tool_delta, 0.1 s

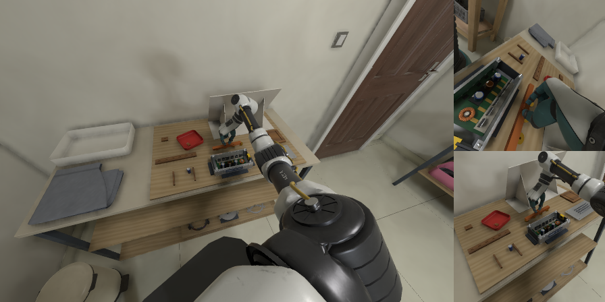R 10 567 590, 0 100 0, -96 0 -28, 2, tips 15 34 123, 16 58 125, 7 45 63, -10 42 56, -22 41 51. Base. Head -39 45. Camera 658, 1 73 68, 100 -2 0

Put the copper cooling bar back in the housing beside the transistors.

R526500484500500500498t505537481i508464479m500500500r500502499l501499500 B500500500
